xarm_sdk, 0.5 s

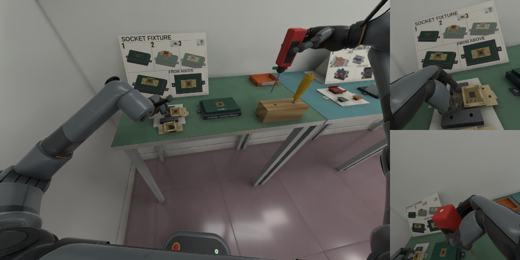R 661 -284 272, -8 90 -44, 100 7 -3, 36, tips 19 19 124, 26 71 125, 6 71 124, -15 71 121. L 585 167 32, 36 -30 -88, -86 -47 -19, 2, tips 17 -34 123, 25 -62 125, 6 -44 75, -13 -41 67. Base. Camera 130 5 402, 69 5 -73, 7 -100 0
right.set_servo_cartesian([660.9, -284.3, 271.9, -175.9, -63.9, 90.3])
right.set_gripper_position(317)
right.move_thumb(18.7, 18.7, 123.6)
right.move_index(25.7, 70.9, 124.6)
right.move_middle(5.6, 71.0, 124.4)
right.move_ring(-14.7, 70.8, 120.7)
left.set_servo_cartesian([585.1, 166.6, 32.5, -167.8, -25.5, -66.5])
left.set_gripper_position(20)
left.move_thumb(17.0, -33.8, 123.2)
left.move_index(24.8, -61.5, 124.7)
left.move_middle(5.6, -43.6, 74.9)
left.move_ring(-13.1, -40.6, 66.6)
base.move(0.0, 0.0, 0.0)

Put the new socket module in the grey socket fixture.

right.set_servo_cartesian([661.1, -284.5, 272.6, -175.9, -63.9, 90.2])
right.set_gripper_position(186)
right.move_thumb(22.9, 53.7, 112.5)
right.move_index(23.7, 51.0, 118.6)
right.move_middle(5.6, 60.3, 120.8)
right.move_ring(-14.7, 66.6, 119.7)
left.set_servo_cartesian([588.7, 154.6, 30.6, -167.9, -25.5, -66.4])
left.set_gripper_position(75)
left.move_thumb(16.7, -27.3, 124.2)
left.move_index(24.9, -61.5, 124.6)
left.move_middle(5.6, -43.9, 74.6)
left.move_ring(-13.5, -40.6, 66.7)
